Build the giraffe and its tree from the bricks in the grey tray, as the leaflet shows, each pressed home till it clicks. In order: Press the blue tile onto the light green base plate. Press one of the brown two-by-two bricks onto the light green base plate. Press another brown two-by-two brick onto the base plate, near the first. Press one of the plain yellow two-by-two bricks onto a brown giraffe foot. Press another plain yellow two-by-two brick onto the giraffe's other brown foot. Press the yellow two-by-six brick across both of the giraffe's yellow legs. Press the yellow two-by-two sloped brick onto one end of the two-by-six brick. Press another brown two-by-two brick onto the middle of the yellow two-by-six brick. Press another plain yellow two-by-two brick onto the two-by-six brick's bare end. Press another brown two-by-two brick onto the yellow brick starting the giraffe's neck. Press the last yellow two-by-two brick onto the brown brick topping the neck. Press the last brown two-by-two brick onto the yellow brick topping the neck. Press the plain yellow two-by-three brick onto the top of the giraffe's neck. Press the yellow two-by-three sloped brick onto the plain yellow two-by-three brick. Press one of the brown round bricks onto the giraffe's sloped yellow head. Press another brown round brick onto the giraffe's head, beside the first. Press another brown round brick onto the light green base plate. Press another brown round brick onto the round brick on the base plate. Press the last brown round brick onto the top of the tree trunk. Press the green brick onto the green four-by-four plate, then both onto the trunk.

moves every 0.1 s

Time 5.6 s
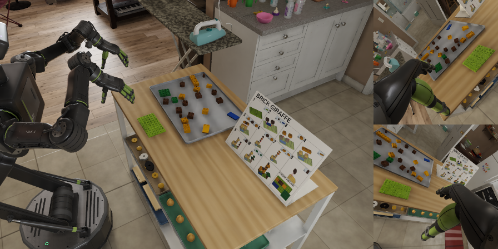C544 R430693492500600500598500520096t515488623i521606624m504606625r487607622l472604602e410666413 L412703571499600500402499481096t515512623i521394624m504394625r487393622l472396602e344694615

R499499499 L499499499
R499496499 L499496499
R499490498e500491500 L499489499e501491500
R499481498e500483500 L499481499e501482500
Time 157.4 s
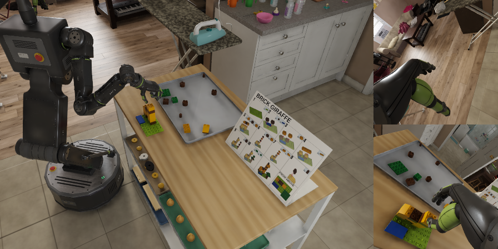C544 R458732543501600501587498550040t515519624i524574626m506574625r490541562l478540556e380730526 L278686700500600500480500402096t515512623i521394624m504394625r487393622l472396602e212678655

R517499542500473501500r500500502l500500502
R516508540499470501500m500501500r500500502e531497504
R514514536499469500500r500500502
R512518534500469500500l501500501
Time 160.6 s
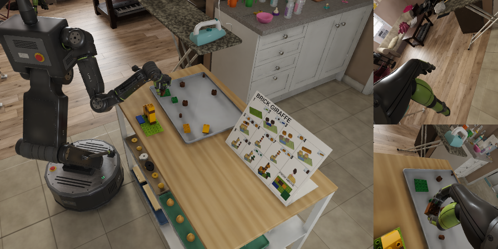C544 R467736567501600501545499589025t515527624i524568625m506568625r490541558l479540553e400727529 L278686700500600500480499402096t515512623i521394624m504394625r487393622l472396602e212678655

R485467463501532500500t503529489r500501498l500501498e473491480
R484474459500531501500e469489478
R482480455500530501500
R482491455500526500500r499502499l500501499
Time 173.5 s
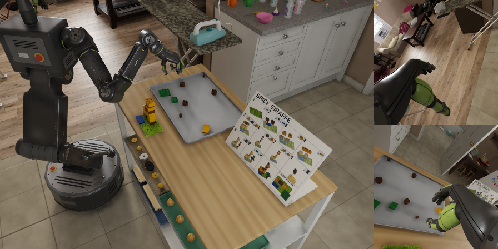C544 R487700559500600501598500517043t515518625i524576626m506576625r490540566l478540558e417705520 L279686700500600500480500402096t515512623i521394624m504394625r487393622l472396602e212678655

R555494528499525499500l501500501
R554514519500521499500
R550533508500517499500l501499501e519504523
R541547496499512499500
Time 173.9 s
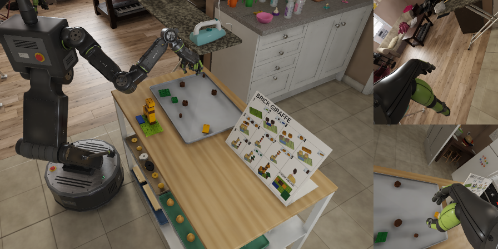C544 R510709566499600501599501488043t515518625i524576626m506576625r490540566l479539560e432699530 L279687700500600500480499402096t515512623i521394624m504394625r487393622l472396602e212678655

R532555489499507499500
R526557481500505499500
R523556474500503499500
R520552464
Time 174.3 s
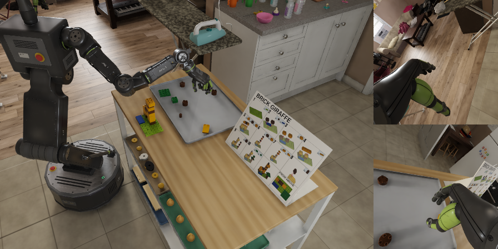C544 R522733557499600500598501482043t515518625i524576626m506576625r490540566l479539560e431704533 L279686700500600500480499402096t515512623i521394624m504394625r487393622l472396602e212678655

R516545454
R509533445e490503491
R503524440
R500521446
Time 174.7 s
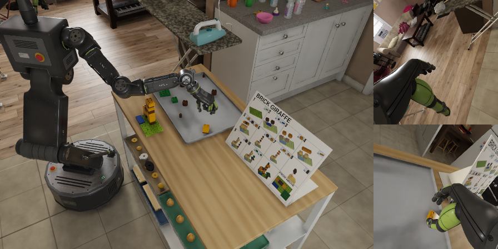C544 R527746537499600500598501482043t515518625i524576626m506576625r490540566l479539560e428705530 L279686700500600500480499402096t515512623i521394624m504394625r487393622l472396602e212678655

R499523459
R499520477
R499515492
R499508499
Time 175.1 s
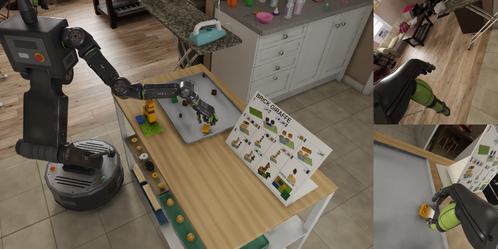C544 R527754525500600500598500482043t515518625i524576626m506576625r490540566l479539560e427707530 L279686700500600500480500402096t515512623i521394624m504394625r487393622l472396602e212678655

hold
hold
hold
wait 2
R498498500
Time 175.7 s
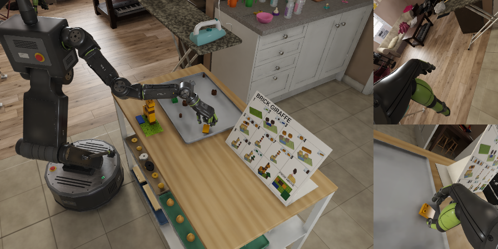C544 R527755525500600500598500482043t515518625i524576626m506576625r490540566l479539560e427707530 L279686700499600500480499402096t515512623i521394624m504394625r487393622l472396602e212678655

hold
hold
hold
R501506502
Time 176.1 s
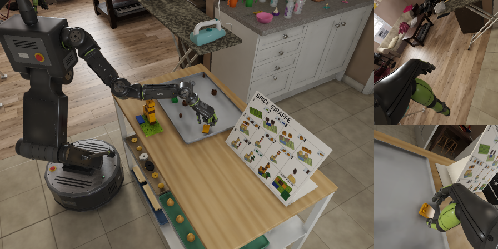C544 R527755525500600500598500482043t515518625i524576626m506576625r490540566l479539560e427707530 L279686700500600500480500402096t515512623i521394624m504394625r487393622l472396602e212678655

R503514503
R502516503
R500514502t500507500i500492500m500494500
R499510500t500513500i500486500m500488500
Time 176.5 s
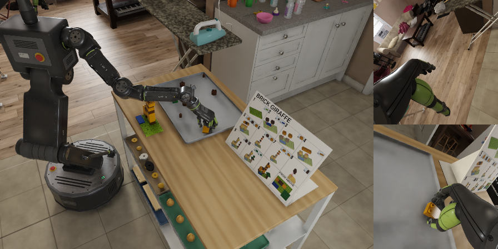C544 R528762526500600500598500482040t515519625i524574626m506575625r490540566l479539560e428709533 L279686700499600500480499402096t515512623i521394624m504394625r487393622l472396602e212678655

R499506500t500513500i500487500m500488500
Rt500502500i500495500m500495500
Rt501508498i499494498m500498499l500500499
Rt502520493i498490496m500493496r500500497l500500498
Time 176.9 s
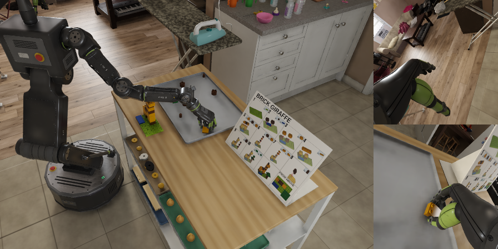C544 R528763526501600500598499482028t515524625i524566627m506567626r490540566l479539560e428709534 L278686700500600500480499402096t515512623i521394624m504394625r487393622l472396602e212678655

R498499500t503530490i498485495m500488495l501500497
R498488500t504532489i498484495m499487495r500500497
R498473502500501500500t504531489i498483495r500500497l501501497
R492459508500504500500m499486495r500500497
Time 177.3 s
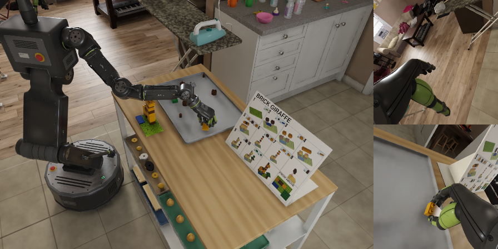C544 R527756527500600500598500480026t515526625i525566626m506567625r490540562l479539556e427708532 L279686700499600500480500402096t515512623i521394624m504394625r487393622l472396602e212678655

R484452515500507500500r500500497l500500498
R476451523500510500500i497483494r500500497l500500498
R471452529500512500500
R468454531500510500500r500501497l500501498
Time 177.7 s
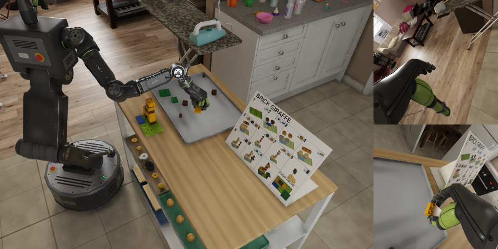C544 R516735537501600500594499466025t515526625i524566626m506567625r490540559l479540553e422708526 L278686700500600500480499402096t515512623i521394624m504394625r487393622l472396602e212678655

R466455532500507500500e497506502
R463457529500500501500e497506502
R459459526501493501500r500501499l500501499e494502496
R451465518501485501500e485502489
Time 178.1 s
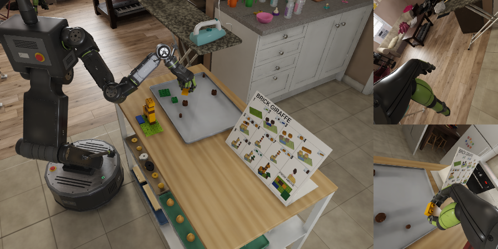C544 R502719548502600500594498467025t515526625i524566626m506567625r490541557l478541552e419709525 L279686700499600500480499402096t515512623i521394624m504394625r487393622l472396602e212678655

R445472510500477501500
R444484498500472501500r499501499l500501499
R444495488500469502500
R446503481501468502500
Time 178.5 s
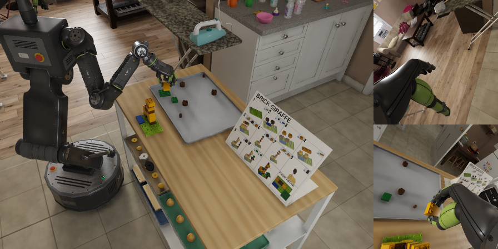C544 R475712547501600500599499512025t515526625i524566626m506567625r490542556l478542551e404714518 L278686700500600500480499402096t515512623i521394624m504394625r487393622l472396602e212678655

R448509478501469501500
R455514479501474500500
R465517484501480500500
R479517491500489501500
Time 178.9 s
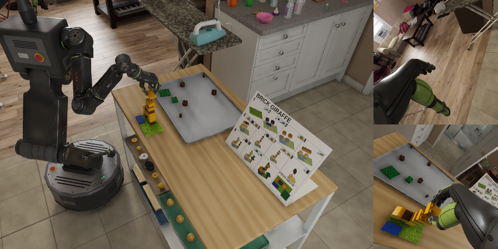C544 R457718538502600501590498545025t515526625i524566626m506567625r490542556l478542551e383720516 L278686700500600500480500402096t515512623i521394624m504394625r487393622l472396602e212678655

R491515496500496501500
R498509499
hold
hold
hold
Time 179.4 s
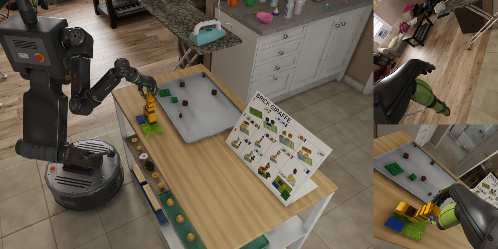C544 R456722538501600501589499546025t515526625i524566626m506567625r490542556l478542551e379722518 L278686700500600500480500402096t515512623i521394624m504394625r487393622l472396602e212678655

hold
hold
R501500501
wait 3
R501502501500502500500t505531488r500501500
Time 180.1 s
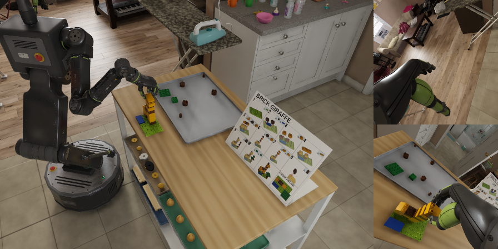C544 R456722538501600501589499546025t515526625i524566626m506567625r490542556l478542551e379722518 L278686700500600500480500402096t515512623i521394624m504394625r487393622l472396602e212678655

R501505501500505500500
R500505501
R500503501
R499501501499501499500
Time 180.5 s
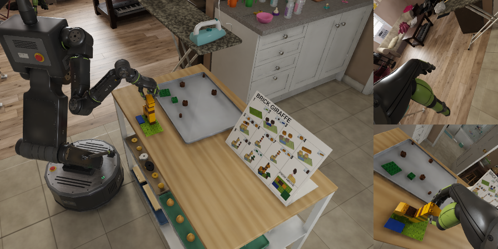C544 R456724538501600501591499542025t516526624i524566626m506567625r490543556l478542551e378723519 L278686700500600500480500402096t515512623i521394624m504394625r487393622l472396602e212678655

R498500501499501498500
R499500499502499498500
R501500498504498499500
R503500500502500503500
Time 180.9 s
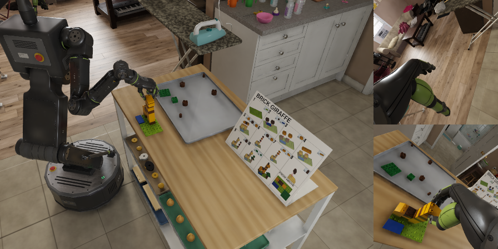C544 R456724538504600503590495543025t516526624i524566626m506567625r490543556l478542551e377724520 L278686700500600500480500402096t515512623i521394624m504394625r487393622l472396602e212678655

R504501502499502506500
R503501503496500504500
R499501503495499500500
R497501501498500496500
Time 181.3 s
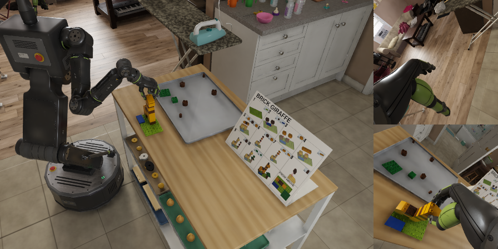C544 R456724538499600500591501542025t516526624i524566626m506567625r490543556l478542551e379722518 L278686700500600500480500402096t515512623i521394624m504394625r487393622l472396602e212678655

R496501499502501494500
R498501499503501497500
R502501500501500502500
R503504501500499503500
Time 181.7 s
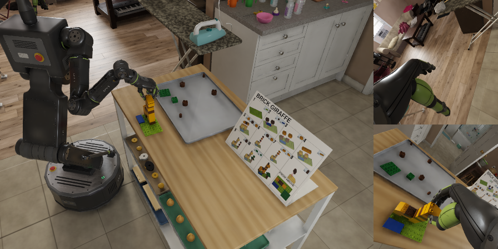C544 R456724538503600501591497541025t516526624i524566626m506567625r490543556l478542551e377723519 L278686700500600500480500402096t515512623i521394624m504394625r487393622l472396602e212678655

R502506501
R501510501
R501513500500500501500
R501512500
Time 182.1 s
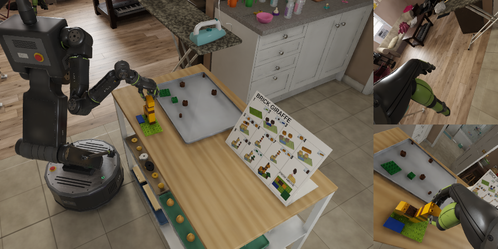C544 R456725538502600501591498542025t516526624i524566626m506566625r490543556l478542551e377724519 L278687700500600500480500402096t515512623i521394624m504394625r487393622l472396602e212678655

Rt503531489
hold
hold
R500506500t501516496i499491498m500493498
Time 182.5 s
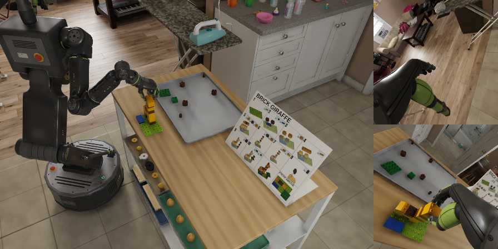C544 R456725538502600501591498542025t515526624i524566625m506566625r490543556l478542551e377724519 L278687700500600500480500402096t515512623i521394624m504394625r487393622l472396602e212678656

R500503500t500501500i500500501m500499500e500503503
R501501500t500498500i500502500m500502500
R500498501t500496500i500504500m500504500
R500497501t500495500i500507499m500507500r500499502l500499501
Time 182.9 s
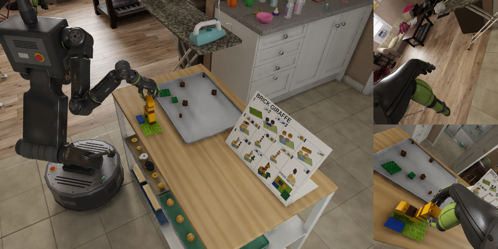C544 R456725538501600501591499542032t515522624i524569626m506570625r490543556l478542551e378724520 L278686700500600500480500402096t515512623i521394624m504394625r487393622l472396602e212678655

R501495501r500497503l501497503
R503486503t500498500i500503500m500503500r500498506l501498506
R507478507r500499504l500500504
R521481520500501500500t500501500l500500503
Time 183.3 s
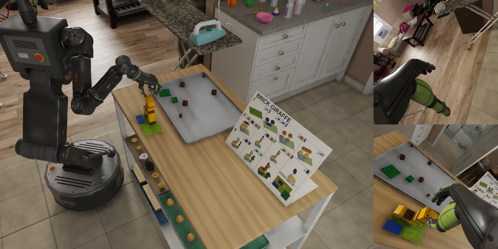C544 R458720539501600501591499542040t515519624i524574626m506574625r490540561l478540556e382721517 L278686700500600500480500402096t515512623i521394624m504394625r487393622l472396602e212678655

R535489533500502500500t500506500i499494500m500496500r500500505l501499504
R543496542500502500500
R546501544500502500500i500494500m500496501
R546504545500503500500t500504500m500496500
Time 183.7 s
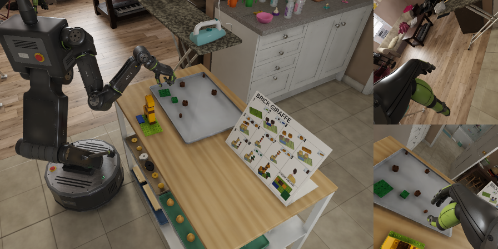C544 R478718558500600501592500539029t515525624i524567626m506570626r490540566l479539560e402717519 L279686700500600500480500402096t515512623i521394624m504394625r487393622l472396602e212678655

R545505546500504499500t500503499i500497499m500498499
R542507546499504499500t500511497i499494498m500495498r500500498l500500498
R540509548500504499500t500503500i500498500m500498500r500500499l500500499
R538511550500504499500t500506499i500497500m500496500r500500498l500501498
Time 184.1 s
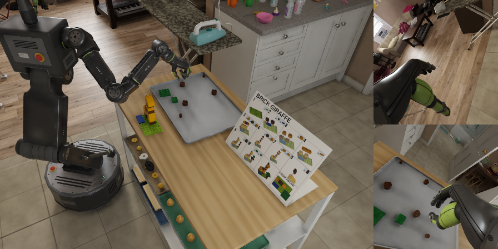C544 R494721576500600501594500534017t516532623i523563624m506565624r490540565l479539559e421713529 L279686700500600500480500402096t515512623i521394624m504394625r487393622l472396602e212678655

R535514550500504499500t501509498i499496499m500495499r500500497l501500497
R532516552500504499500t500496501i500503500m500501501r500500501l500500501
R529518553500504499500t499492502
R525520553500504499500r500500502l500500502
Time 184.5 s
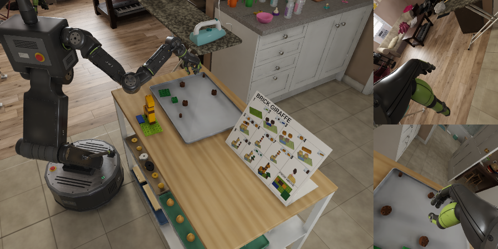C544 R510729602499600500596501527021t515529624i523565625m506565625r490540565l478539559e435708542 L279686700499600500480499402096t515512623i521394624m504394625r487393622l472396602e212678655

R522522553500504499500r500500501l500500501
R520522551501503499500e523481531
R517521547501502499500
R514519541501502499500
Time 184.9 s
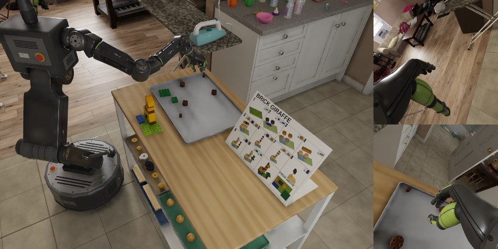C544 R519740623499600499597501523024t515527625i524566625m506566626r490540566l478539560e446699557 L279687700499600500480499402096t515512623i521394624m504394625r487393622l472396602e212678655

R511515534501502499500
R510513529501502499500
R510514528
R510516530501501500500
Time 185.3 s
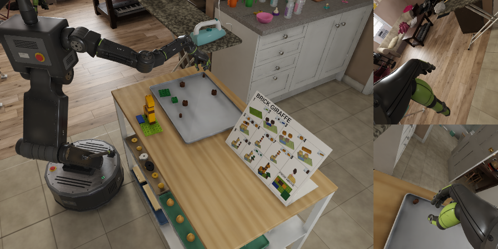C544 R525746636500600499598500520024t515527625i524566625m506566626r490540566l478539560e450696571 L279686700499600500480499402096t515512623i521394624m504394625r487393622l472396602e212678655

R509518531501501500500
R505516525
R501512514
R499506506
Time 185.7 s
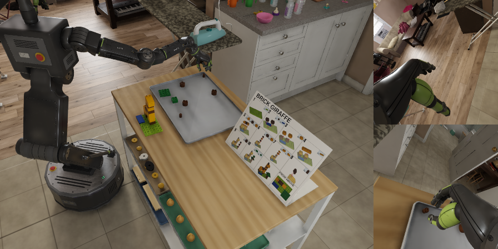C544 R528753645500600500598500519024t515527625i524566625m506566626r490540566l478539560e448701586 L279687701499600499480499402096t515512623i521394624m504394625r487393622l472396602e212678655

hold
hold
hold
hold
R499499500
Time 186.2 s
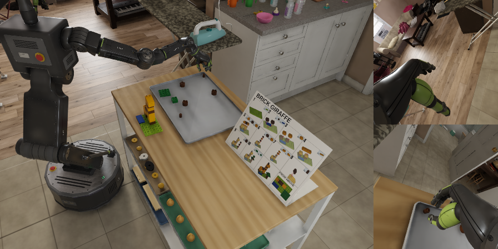C544 R527753645500600500598500520024t515527625i524566625m506566626r490540566l478539560e448701587 L279687700499600499480499402096t515512623i521394624m504394625r487393622l472396602e212678655

R500502500500497500500
R502508501500492500500
R503514502500491500500
R501515501500495500500
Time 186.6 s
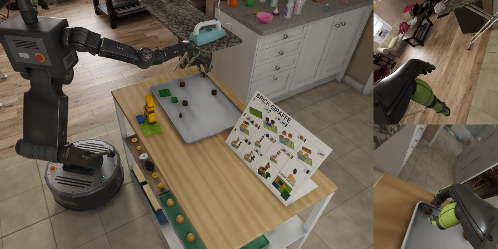C544 R529758646500600500596500529024t515527625i524566625m506566626r490540566l478539560e447702589 L279687700499600499480499402096t515512623i521394624m504394625r487393622l472396602e212678655

R499513500t500506500i500496501m500495500
R499508499
R499504499t500506500i500495500m500494500
Rt500503499m500498499
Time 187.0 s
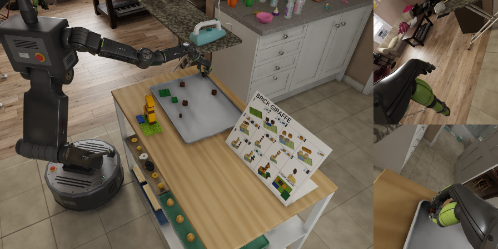C544 R529762646500600500596500529013t515533625i524561626m506561626r490540566l478539560e446703591 L279687700500600499480499402096t515512623i521394624m504394625r487393622l472396602e212678655

R496499498t501510497i499494498m500495498r500500499l501500499
R490498497t502515495i499492498m500493497r500500497l501500497
R486498497t501510497i499495499m500494498
R484498497t500511497i499496499m499492497r500500497l501500497
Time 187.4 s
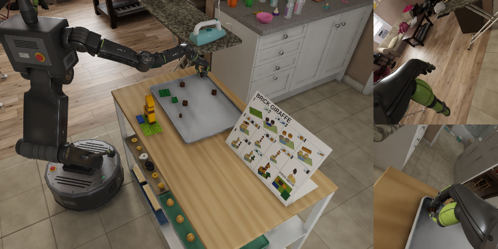C544 R525762645500600500596500529008t516536624i523558625m506560625r490540563l479539557e446704585 L279687700499600499480499402096t515512623i521394624m504394625r487393622l472396602e212678655

R486498497t500506498i500498499m500496498r500500499l501500500
R493497498t500501500i500500499m500500499r500500501l500500501
Rt500498500i500502500m500503500r500500502
Rt500496500i500504500m500504500l500500501
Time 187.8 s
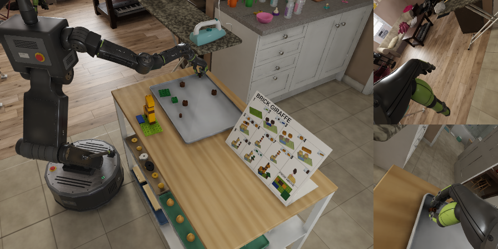C544 R522761645500600500596500529011t516534624i523559625m506562625r490540564l479539557e447705581 L279687700499600499480499402096t515512623i521394624m504394625r487393622l472396602e212678655

Rt500496499i500505500m500505500l500500501
Rt500496500i500505500
Rt500496500r500500501l500500501
Ri500503501l500500501
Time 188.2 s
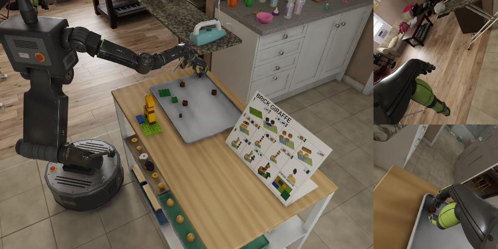C544 R522761645500600500596500529021t516530624i523564625m506566625r490540565l479539558e447705581 L279687700499600499480499402096t515512623i521394624m504394625r487393622l472396602e212678655

R499498499t499497501r500500501
Rr500500501
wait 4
R498497498
hold
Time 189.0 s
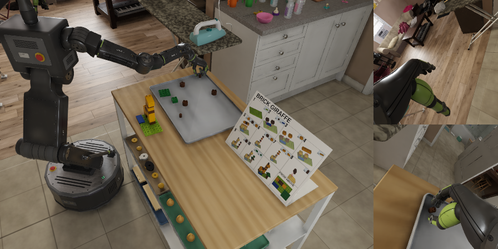C544 R522761644500600500596500529024t515527625i523566626m506566625r490540566l478539559e447705581 L279687700499600499480499402096t515512623i521394624m504394625r487393622l472396602e212678655

hold
hold
R500502500t500506500i500495500m500496500
R500505500
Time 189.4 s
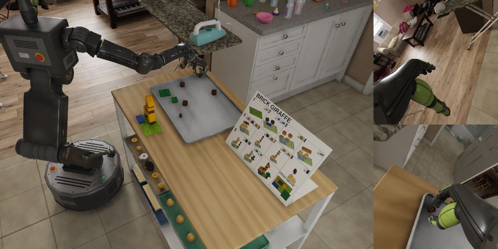C544 R522761644500600500596500529024t515527625i523566626m506566625r490540566l478539559e447705581 L279687700499600499480499402096t515512623i521394624m504394625r487393622l472396602e212678655

R500503500t500506500i500494500m500496501
Rt500505500i500494500m500496501
Rt500505500i500494500m500495500
Rt500505500i500494500m500494500
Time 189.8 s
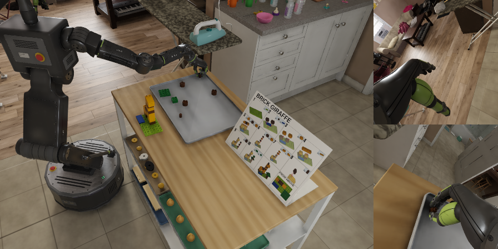C544 R522763645500600500596500529011t515534625i523559626m506561626r490540566l478539559e446705582 L279687700499600499480499402096t515512623i521394624m504394625r487393622l472396602e212678655

Rt501505498i500498499m500497498
Rt501512496i499496498m500495497r500501498l501501499
Rt501511496i499496498r500500498l501500498
Rt500503500i500498500m500498500r500500499l500500499
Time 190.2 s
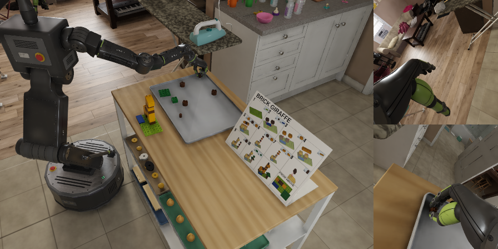C544 R522763644500600500596500529008t515536624i524557626m507560626r490541564l479539558e446705582 L279687700499600499480499402096t515512623i521394624m504394625r487393622l472396602e212678655

Rt500497501i500501501m500501501r500499501l500499501
Rt500495501i500503501m500503501
Rt500494500i500505500m500505500l500500501
Rt500492499i500511499m500509499r500500501
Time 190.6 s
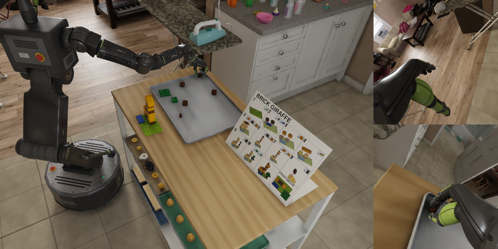C544 R522763644500600500596500529014t515532626i524559627m507562627r490540565l479538559e446705582 L279687700499600499480499402096t515512623i521394624m504394625r487393622l472396602e212678655

Rt500495499i500507499m500505499
Rt500498499m500501499
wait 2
Ri500499500
Rr500501500
Rl500500501
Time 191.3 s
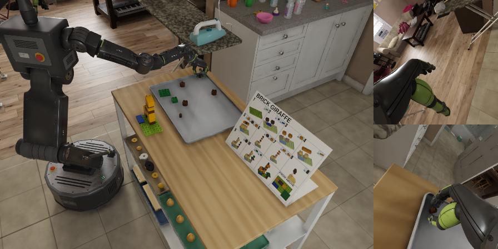C544 R522763645500600500596500529024t515527624i524566626m507567625r490540566l478539560e446705582 L279687700499600499480499402096t515512623i521394624m504394625r487393622l472396602e212678655

hold
R499497499
R499489499
R499481499
R499478499
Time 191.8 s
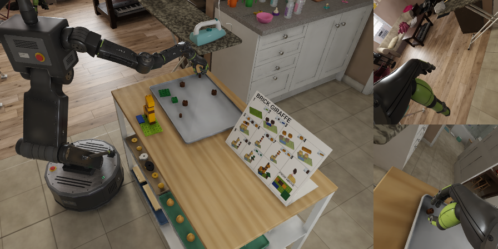C544 R522758644500600500596500529024t515527624i524566626m507567625r490541566l478539560e447704581 L279687700499600499480499402096t515512623i521394624m504394625r487393622l472396602e212678655

R499480499
R499488499
hold
hold
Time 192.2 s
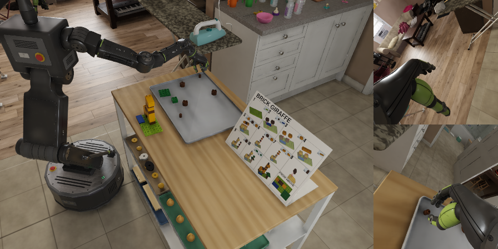C544 R522754644500600500596500529024t515527624i524566626m507567625r490541566l478539560e448702580 L279687700499600499480499402096t515512623i521394624m504394625r487393622l472396602e212678655

R498506499
R497513499
R498516499
R499515499t500504500i500494500m500495500
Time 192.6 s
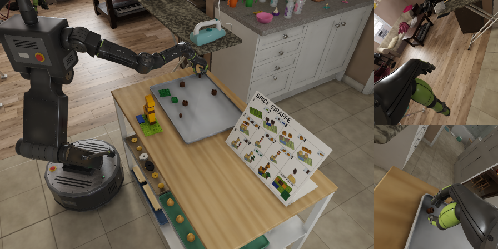C544 R522760644500600500596501529024t515527624i524566626m507567625r490541566l478539560e447704580 L279687700499600499480499402096t515512623i521394624m504394625r487393622l472396602e212678655

R499510499
R499505500t500504500i500494500m500495500
Rt500504500i500494500m500495500
R499499499t500504500i500494500m500495500
